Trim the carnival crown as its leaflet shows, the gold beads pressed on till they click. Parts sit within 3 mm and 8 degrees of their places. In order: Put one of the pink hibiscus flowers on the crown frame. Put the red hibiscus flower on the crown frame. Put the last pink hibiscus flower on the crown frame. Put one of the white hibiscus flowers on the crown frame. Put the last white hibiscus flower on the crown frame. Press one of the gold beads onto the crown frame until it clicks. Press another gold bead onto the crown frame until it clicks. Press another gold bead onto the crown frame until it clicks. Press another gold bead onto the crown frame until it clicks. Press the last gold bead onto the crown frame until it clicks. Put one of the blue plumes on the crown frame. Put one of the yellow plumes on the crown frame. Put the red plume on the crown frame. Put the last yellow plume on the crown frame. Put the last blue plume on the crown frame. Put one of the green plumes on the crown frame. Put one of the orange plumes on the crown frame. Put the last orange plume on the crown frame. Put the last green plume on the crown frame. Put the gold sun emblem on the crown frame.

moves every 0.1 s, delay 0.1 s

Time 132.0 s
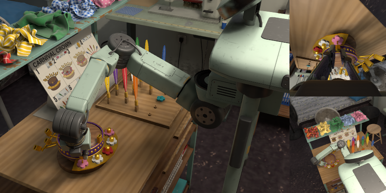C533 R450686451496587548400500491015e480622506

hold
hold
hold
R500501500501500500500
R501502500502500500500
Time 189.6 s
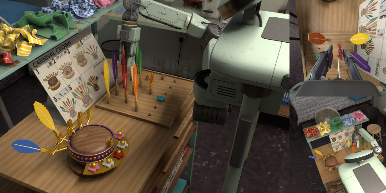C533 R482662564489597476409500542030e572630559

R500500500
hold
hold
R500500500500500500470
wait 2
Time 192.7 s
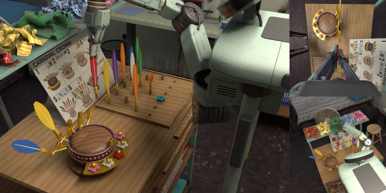C533 R454625513488597478409499542001e538608548

R473484453e463490481
R473487452e462492479
R473494454500500501500e461500482
R475504460e468503485
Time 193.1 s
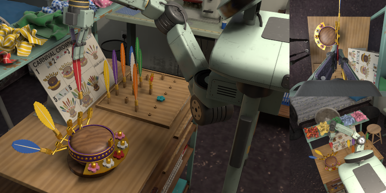C533 R443619494488597478409499542001e521605540

R480512468e478504489
R489515480e489505497
R495513490
R498507498
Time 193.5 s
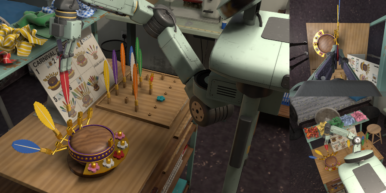C533 R437625484488597478409498542001e515606537

hold
R500500501
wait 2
R500501500
R499504500
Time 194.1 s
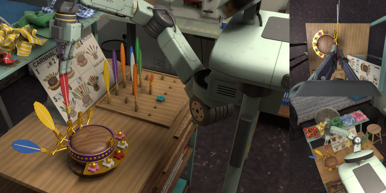C533 R437625484488597477409498542001e515607537

R499506500
R500506500
R500505500
R500506500
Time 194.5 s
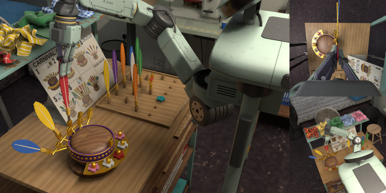C533 R437628484488597477409498542001e515608538

R500506500
R500506500
R500505500
R500506500
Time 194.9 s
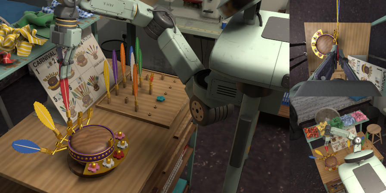C533 R436630484488597477409498542001e515609539

R500506500
R500506500
R500505501
R500505501
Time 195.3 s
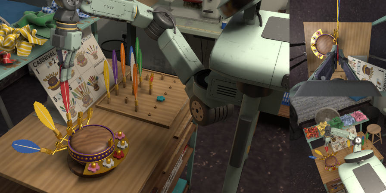C533 R436633484488597477409498542001e515610540

R500504500
hold
hold
hold
R499502500500500500540
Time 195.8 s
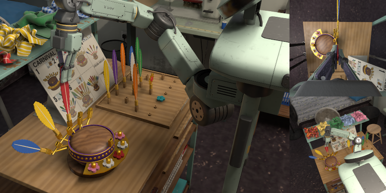C533 R437633484488597477409498542001e516610540

hold
R500501500
hold
hold
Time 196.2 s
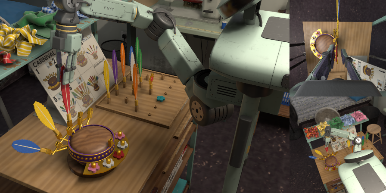C533 R436634484488597477409498542028e516610540

hold
hold
hold
R502497504
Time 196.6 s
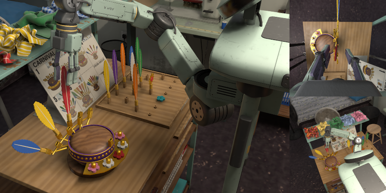C533 R436634484488597477409498542046e516610540

R505493512
R509488519
R511486523
R515488523
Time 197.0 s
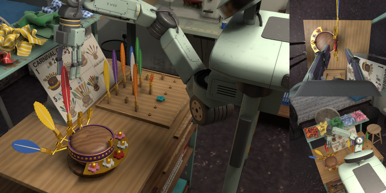C533 R440629491487597477409498542046e520609542

R518493522501500501500
R526501522
R535509524502500501500e536513521
R542516526502499502500
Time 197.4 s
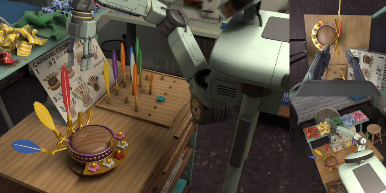C533 R450629500486597479410496543046e531612548

R544521526503499502500
R541526527503500502500
R536532528504501502500
R527536533504501501500e537528513
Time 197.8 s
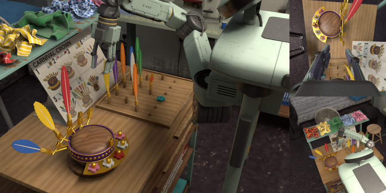C533 R467640512481597484410490542046e552621557

R516536538504502500500e530524509
R502531543504502499500e523507502
R490524547505501497500e508497499
R481518548505500496500
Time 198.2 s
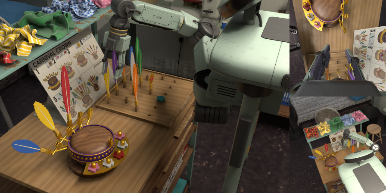C533 R469653529482598490411488543046e561626559

R475515547504500495500
R476512542503500495500
R480508534503500496500
R488506525503500498500
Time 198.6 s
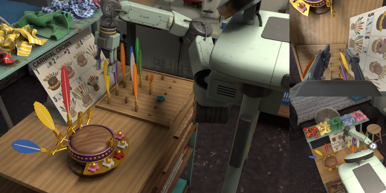C533 R460658546489599493410493543046e552626559

R495507519
R503509518
R508513522
R510515524
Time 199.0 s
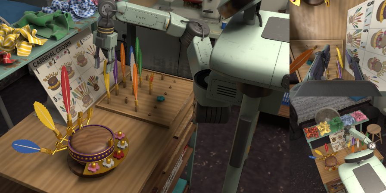C533 R461662555490599495410493543046e553629559

R509514521
R506509514
R503504507
hold
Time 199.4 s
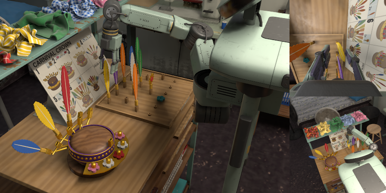C533 R463666561489599495410493543046e556631560

hold
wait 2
R500500500500500500460
R500500500500500500460
R500500500500500500460
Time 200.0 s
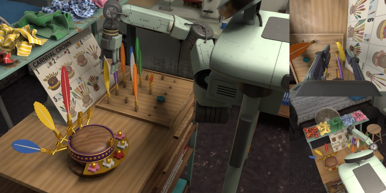C533 R463666561489599495410492543039e556631560

R500500500500500500460
hold
hold
hold
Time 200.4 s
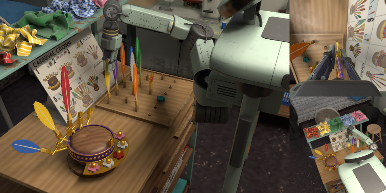C533 R463666561489599495410492543005e556631560

hold
hold
hold
hold
